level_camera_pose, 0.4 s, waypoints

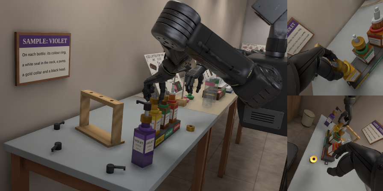R 255 277 1299, 0 100 0, -77 0 -64, 37, tips 13 15 104, 20 64 105, 5 64 105, -9 34 56, -18 33 50. L 65 274 1060, 1 100 -1, 77 -1 -64, 35, tips 14 -15 104, 20 -63 105, 5 -62 105, -8 -34 51, -18 -33 46. Base. Camera 1249, 2 24 97, 100 -9 0
R564569575500600500423500436037t500500500i500500500m500500500r500500500l500500500 L516569515501600499577499436035t500500500i500500500m500500500r500500500l500500500 B500500500

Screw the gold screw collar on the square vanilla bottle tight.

Ri500501499 L516568515500600500597500525041t500502500i500498500m500497500r500500502
